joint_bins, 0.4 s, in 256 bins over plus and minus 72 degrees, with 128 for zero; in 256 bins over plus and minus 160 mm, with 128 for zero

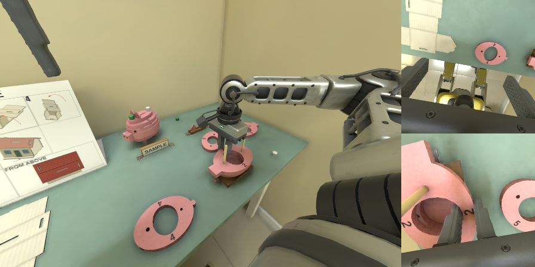R joints 122 76 -118 124 -82 88 -47, 347 -311 59, 1 1 -100, 100 5 1, 18. L joints 149 18 -106 83 145 -103 63, 337 52 348, 0 0 -100, 0 -100 0, 110. Torso joints 238. Base. Head -35 35. Camera 112 -50 369, 67 -47 -57, -57 -82 0

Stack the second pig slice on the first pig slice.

128 128 128 128 128 128 128 77 128 128 128 128 128 128 128 255 128 128 128 128 128 128
